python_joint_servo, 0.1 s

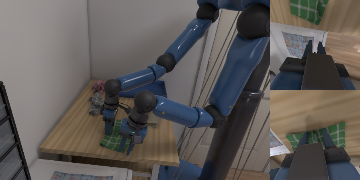R joints -36 43 42 -2 -83 45, 566 127 23, 5 -1 -100, -15 -99 0, 52. L joints 16 3 112 4 -100 -115, 484 313 74, 26 0 -96, -95 18 -26, 22. Torso joints 738. Base. Camera 480 828 583, -3 -90 -44, -100 0 6
right.servo_j([-0.629, 0.745, 0.738, -0.039, -1.448, 0.786])
right.gripper.move(0.052)
left.servo_j([0.275, 0.048, 1.950, 0.071, -1.740, -2.007])
left.gripper.move(0.022)
torso.move(0.738)
base.move(0.000, 0.000, 0.000)

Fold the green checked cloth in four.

right.servo_j([-0.643, 0.700, 0.821, -0.039, -1.488, 0.798])
